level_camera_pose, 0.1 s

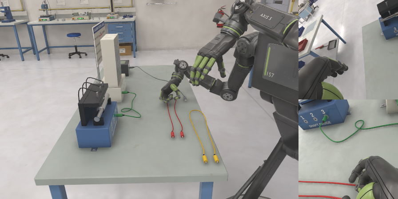R 100 530 1125, 18 58 -80, -95 31 1, 15, tips 17 26 106, 17 68 108, 7 43 74, -10 40 66, -22 39 59. L 181 258 725, 0 100 0, 91 0 41, 96, tips 15 12 123, 21 -106 124, 4 -106 125, -13 -107 122, -28 -104 102. Base. Camera 1446, -1 41 91, 100 3 0
R525632531518558420405531501015t500500500i500500500m500500500r500500500l500500500 L545564431500600500591500541096t500500500i500500500m500500500r500500500l500500500 B500500500

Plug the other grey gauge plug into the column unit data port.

R532635545511570430402518502015m500500499r500500499
